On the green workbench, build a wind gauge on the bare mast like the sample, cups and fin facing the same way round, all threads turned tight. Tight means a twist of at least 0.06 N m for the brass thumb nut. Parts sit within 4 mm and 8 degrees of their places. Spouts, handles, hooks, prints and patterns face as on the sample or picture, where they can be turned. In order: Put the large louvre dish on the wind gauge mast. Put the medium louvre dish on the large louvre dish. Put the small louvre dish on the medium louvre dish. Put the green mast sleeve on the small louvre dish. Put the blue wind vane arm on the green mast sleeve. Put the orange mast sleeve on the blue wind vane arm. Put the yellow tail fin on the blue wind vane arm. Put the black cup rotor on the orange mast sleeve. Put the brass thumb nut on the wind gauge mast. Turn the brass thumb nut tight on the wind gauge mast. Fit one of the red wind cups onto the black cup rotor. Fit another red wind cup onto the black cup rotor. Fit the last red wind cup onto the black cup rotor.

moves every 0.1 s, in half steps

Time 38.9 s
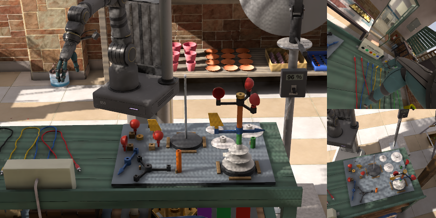C527 R411689706500600500455500411081t513490603i518589604m503590605e447644804

R498500499
B500501505
B499504516
B499508532
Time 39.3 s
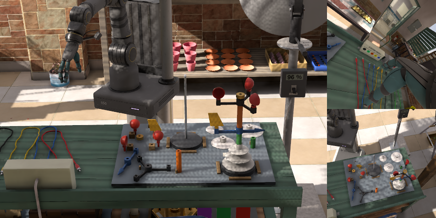C527 R415689704500600500457500410081t513490603i518589604m503590605e448644804

B498512548
B498515560
B497516568
B497517572
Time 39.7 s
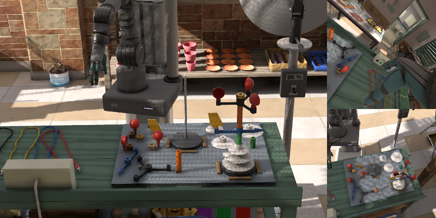C527 R443689697500600500474500403081t513490603i518589604m503590605e457644801

B497517571
B497516566
B497514558
B498511546
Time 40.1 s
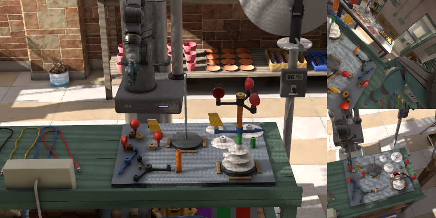C527 R473689695500600500492500400081t513490603i518589604m503590605e468644800

B499507531
B500503514
hold
hold
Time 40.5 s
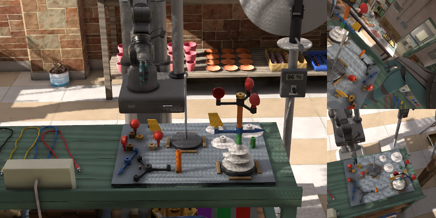C527 R479689695500600500496500400081t513490603i518589604m503590605e472644800

hold
hold
R512502508t500502501i500498501m500498500
R530508518t500507501i500493501m500492500
R559516533501500498500t500511501i500489501m500488500
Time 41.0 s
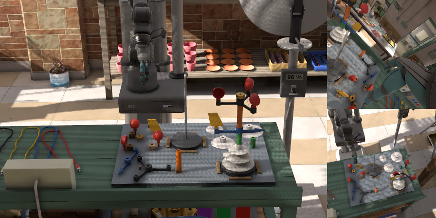C527 R481689696500600500496500400081t513492604i518586605m503587605e472644801

R581524543499502496500t500513500i500488500m500488500
R602536548t500512500i500489500m500488500
R614544549500502494500t500511500i500490500m500489500
R620554545501502492500t500511500i500493500m500495500
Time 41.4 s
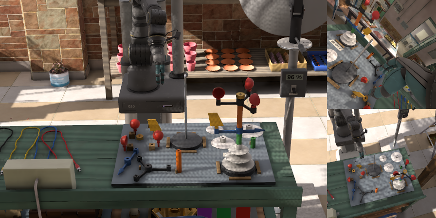C527 R496694704502600500495500400052t513507605i518571606m503572605e473643806

R622558539501504490500t500503500i500499500
R622564533500504487500t500504500i500498500m500498500
R622566526499506485500t500499500i500499500
R621570522498506480500
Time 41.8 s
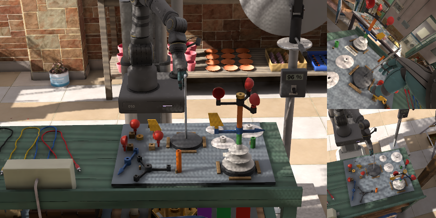C527 R516704710508600499493500400043t513512605i518568606m503568605e475643804

R620572518499508477500
R618576513498508472500
R617578508498510468500
R615580503496510465500
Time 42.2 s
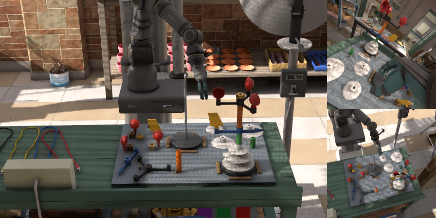C527 R536716712521598498488500401044t513511605i518568605m504568605e477645795

R614582499495510463500
R611584494495510465500
R607584488494510467500
R597580485494508473500
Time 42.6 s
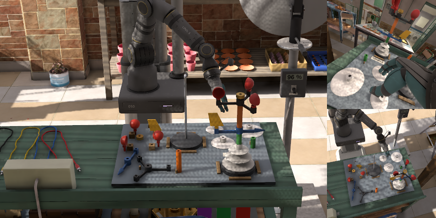C527 R555730711539592494483500401044t513511605i518568605m504568605e485649783

R583572484495506477500
R563556487497506484500
R544540489497504489500
R524522491
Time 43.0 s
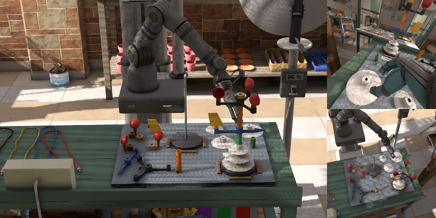C527 R568740709548587491480501402044t513511605i518568605m504568605e494656776

R510510495
hold
hold
hold
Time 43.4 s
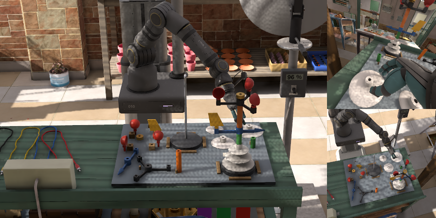C527 R569742709549587490480500402044t513511605i518568605m504568605e496657775

hold
hold
R496498499
R494496498
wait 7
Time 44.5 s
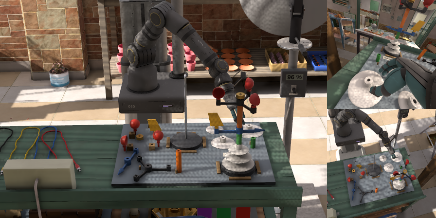C527 R569741709549587490479500402044t513511605i518568605m504568605e495657776

R512514495t500505500i500495500m500495500
R525526493
R532534493i500495500m500495500
R527530494t500504500i500495500m500495500
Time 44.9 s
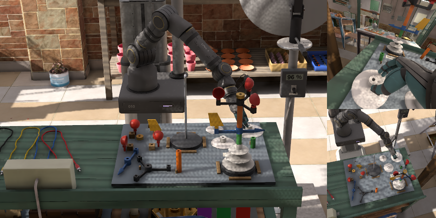C527 R573745708549587490479500402034t513516605i518563606m504562605e498660774

R520522496t500504500i500494500m500495500
R514514496t500504500i500494500m500495500
Rt500504500i500494500m500495500
Rt500504500i500494500m500495500
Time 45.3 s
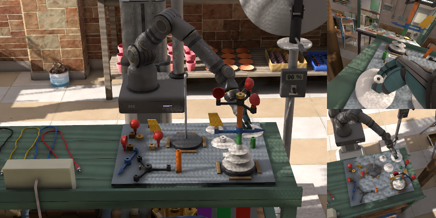C527 R575748707549587490479500402023t513520605i518555606m504556605e501663772

Rt500505500i500494500m500495500
Rt500505500i500494500m500495500
Rt499500500i500499500m500494500
Rt500504499i500496499m500499499
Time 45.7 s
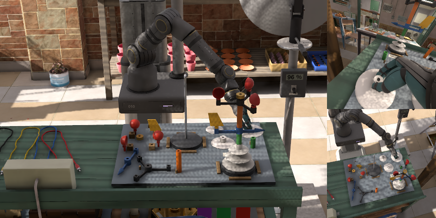C527 R575748707549587490479500402019t513521605i518552606m504552606e501663772

Rt500509497i500494497m500499498
Rt501512497i500493498
R498500499m500498499
Rm500496499
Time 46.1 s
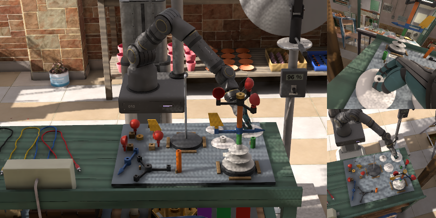C527 R575748707549587490479500402017t513523604i518551606m503553605e501663772

Ri499493498
R499500502t501511498
hold
Rt501511497
R498500499i499492497
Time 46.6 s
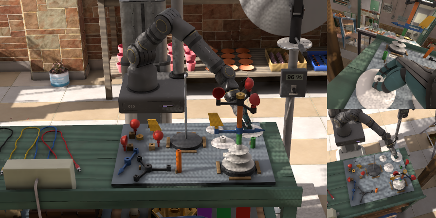C527 R575748708549587490480500402016t513523605i518551606m503553605e501663772

R498494499t501512497
R498486499
R498472499
R496458499500502500500
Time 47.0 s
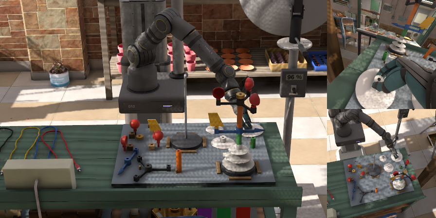C527 R575746708549587490480500402016t513523605i517551605m503553605e500662772

R490438497499504502500
R483414495499508502500
R473392491497510501500
R464376488497514503500
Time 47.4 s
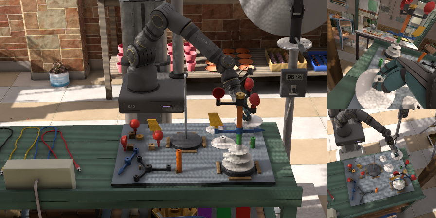C527 R574734707548587488476499403016t513523605i517551605m503553605e496658775

R454370485499518504500
R449370484498522506500
R442372479498526506500
R438374478498530506500
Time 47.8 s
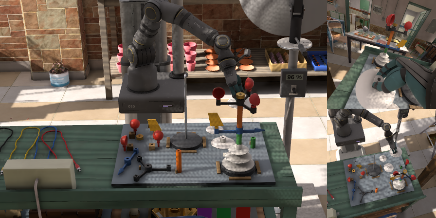C527 R566714704544588481465497406016t513523605i517551605m503553605e490652781

R430376476500536506500
R424380474501540504500
R419386470503542505500
R414392468503544503500t500512497
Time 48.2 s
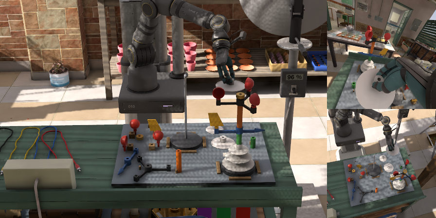C527 R554694699537589473447496415016t513523605i517551605m503553605e487650784

R406400466504544501500
R400406466504542501500
R392416463504540499500
R384428463504536499500
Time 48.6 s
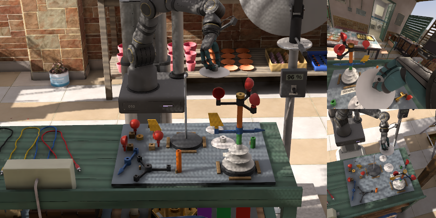C527 R538678694529590467428497431016t513523605i517551605m503553605e486650783

R383450467503530497500
R387474472503524499500
R405498482501518498500
R428518489501512498500
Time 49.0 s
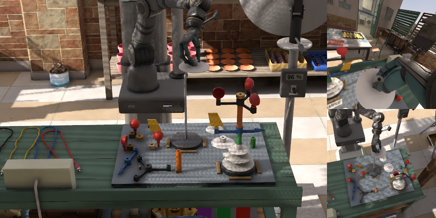C527 R521673689525590465419499442016t513523605i517551605m503553605e483649784

R453526497501508498500
R473526500
R485518500500504500500
R494510500
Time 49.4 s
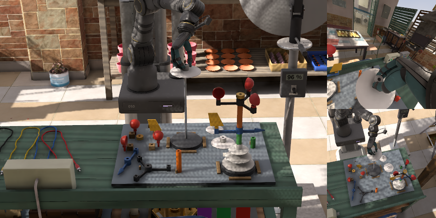C527 R515677688524590464416500445016t513523605i517551605m503553605e480648786

hold
hold
R498500499
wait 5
R496500499499500497500
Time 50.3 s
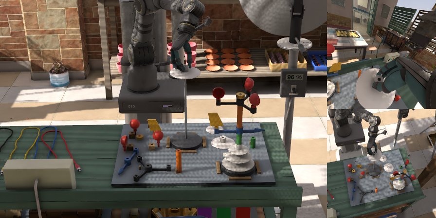C527 R515677688524590464416500446016t513523605i517551605m503553605e480647786

R496502499497500495500
R494506498
R496508499
R498512499
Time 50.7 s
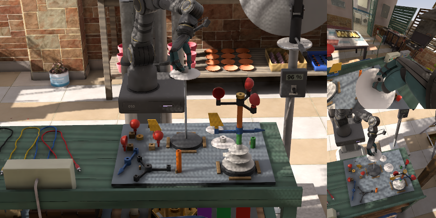C527 R514678688526589463416501446016t513523605i517551605m503553605e480647787

R498514499
R498522499
R498530499
R498548499
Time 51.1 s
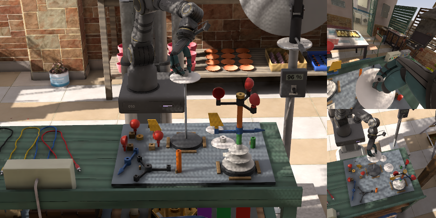C527 R514682688526589463416501446016t513523605i517551605m503553605e480647787

R498570499
R498596499
R498614499
R498626499
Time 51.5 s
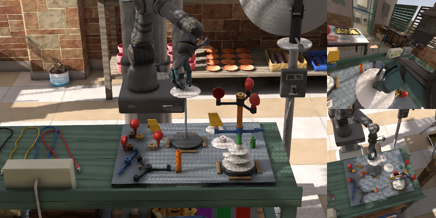C527 R514698688525589462416501446016t512523605i517551605m503553605e480647787

R498630499e502510475
R498632499
R498632499
R498632499
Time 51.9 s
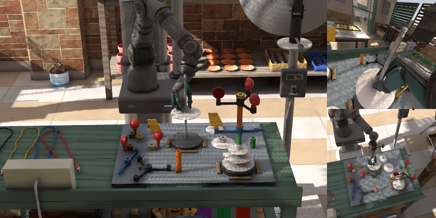C527 R514719688525589462416501446016t512523605i517551605m503553605e481649783

R497630501
R497622501
R497608501
R498576499
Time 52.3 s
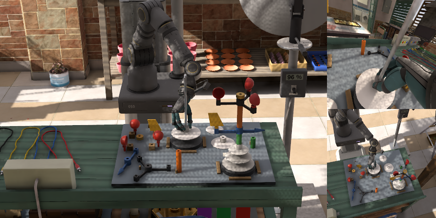C527 R514739688525589463416501446016t512523605i517551605m503553605e484653775

R500546500
hold
hold
hold
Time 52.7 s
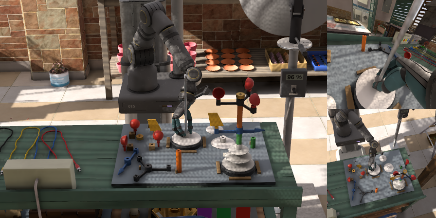C527 R514743688526589463416501446016t512523605i517551605m503553605e486655773

R498500499i500493498
hold
hold
R498498499t500506498i500497499m500498499
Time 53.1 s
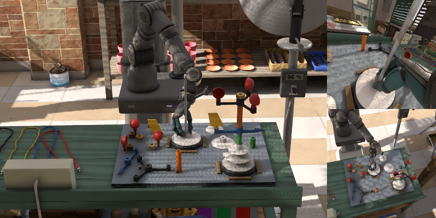C527 R514743688526589463416501446016t512523605i518551605m503553605e486655773

R498496499t500499500i499500500m500499500
R498496499498500499500i500501500m500501500
Rt500499500i500502500m500502500
Rt500498500i500502500m500503500
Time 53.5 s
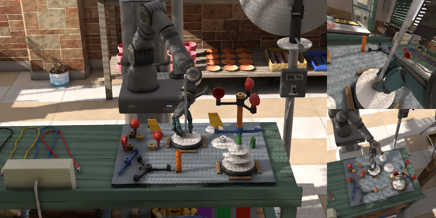C527 R514742688526589462416501446020t512521605i518553606m503554605e486655773

Rt500497500i500503500m500503500
Rt500493500i500510500m500508500
Rt501490500i500514500m500512500
Rt501493500
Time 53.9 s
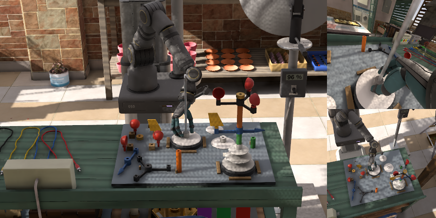C527 R514742688526589462416501446038t512513605i518564606m503564606e486655773

R493492510
R484482522
R482468544501498498500
R482458568499494496500
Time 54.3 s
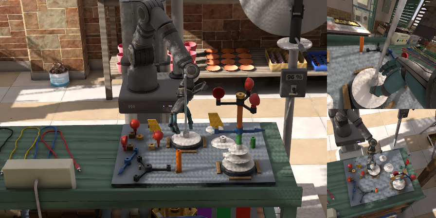C527 R513739692526589462416501445044t513511605i518568606m503568605e484653776

R498452585500490494500
R514452595499488491500
R535464581499486491500
R551478556499486491500
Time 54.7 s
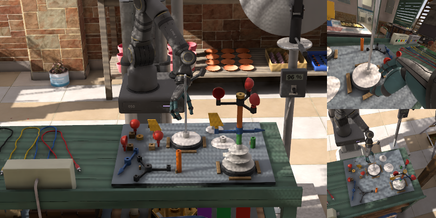C527 R515732706533587463420504440044t513511605i518568606m503568605e480646790

R574498519500484494500
R591514485499480497500
R602530451497478501500
R604538426494478504500
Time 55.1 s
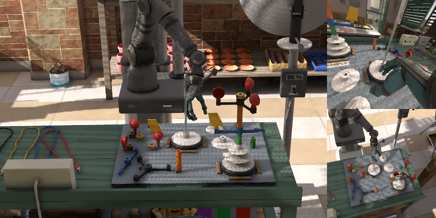C527 R530734704538586466428505431044t513511605i518568606m503568605e483648787

R589538417494482506500
R570532419496486507500
R545526439
R526520458
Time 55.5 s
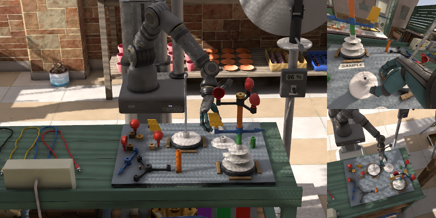C527 R542740693537587467433501426044t513511605i517568606m503568605e491656774

R514512477498498499500
hold
hold
hold
hold
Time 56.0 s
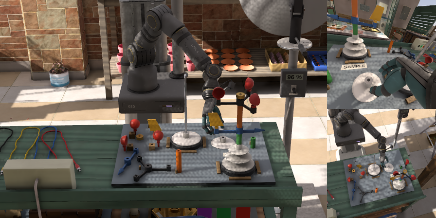C527 R543741691537587467433500426044t513511605i517568606m503568605e493659772

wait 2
R507514490t500507500i500495500m500495500
R516528482
R522536478499500502500i500495500m500495500
R522532478t500505500i500494500m500495500
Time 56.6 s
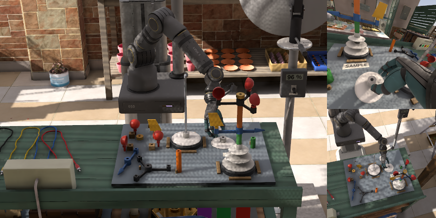C527 R545745689537587467433500426033t513517605i517563606m503563605e495662769

R516524484t500504500i500494500m500495500e512526476
R510516488t500504500i500493500m500494500
Rt500505500i500493500m500494500
Rt500505500i500493500m500494500
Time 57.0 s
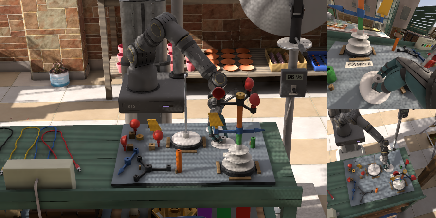C527 R548748686536587467433500426022t513522605i517555606m503557606e497665766

Rt500505500i500493500m500494500
Rt500499499i500498499m500494499
Rm500494500
Rt500507498i500494498m500499499
